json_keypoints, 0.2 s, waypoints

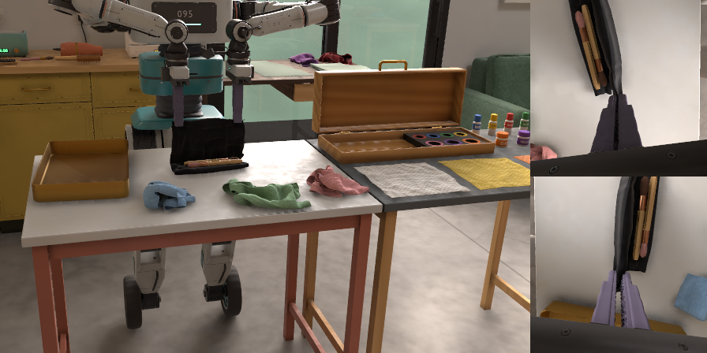R 384 -59 144, 0 0 -100, 100 2 0, 8. L 376 119 144, 0 0 -100, -100 -1 0, 2. Base. Camera 2111 -300 618, -90 27 -35, 27 96 3
{"right": {"points": [384.5, -59.7, 264.2, 370.4, -59.5, 144.3, 398.1, -59.1, 144.2]}, "left": {"points": [376.0, 119.2, 264.1, 364.8, 119.2, 144.1, 387.2, 119.5, 144.1]}, "base": [0.0, 0.0, 0.000]}

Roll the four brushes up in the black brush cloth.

{"right": {"points": [398.4, -58.9, 267.2, 384.6, -58.8, 147.2, 412.7, -58.4, 147.3]}, "left": {"points": [389.9, 119.9, 267.1, 377.8, 119.9, 147.1, 402.8, 120.2, 147.2]}}
